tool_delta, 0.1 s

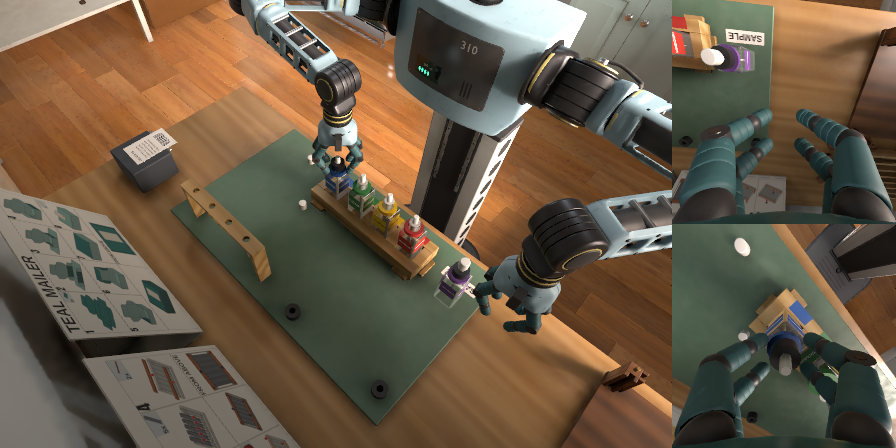R 6 716 660, 0 100 0, 100 0 3, 35, tips 18 -24 131, 19 28 131, -19 27 131, -19 -25 131. L 275 633 268, 0 100 0, 76 0 -65, 24, tips 18 20 131, 19 -20 131, -19 -20 131, -19 20 131. Base. Camera 1659, 0 83 56, 100 -1 0

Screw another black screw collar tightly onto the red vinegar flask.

R500500500500500500494t500501500i500495500m500497500r500501500 L500500500i500500500m500501500 B500500500
